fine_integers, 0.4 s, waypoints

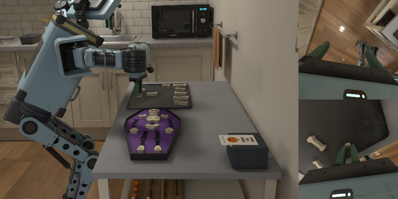R 372 -229 46, 0 0 -100, -69 -73 0, 15. L 377 441 321, 0 0 -100, 0 -100 0, 110. Base. Camera -89 -1840 555, 29 91 -31, 95 -31 -3
37176,-22897,4556,29193,-11600,62,1517,37673,44086,32123,31414,20,5,11000,0,0,0

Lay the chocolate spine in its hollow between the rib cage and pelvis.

35157,-37444,6746,25824,-17894,69,1117,37649,44060,32144,31420,18,10,11000,0,-25,-2
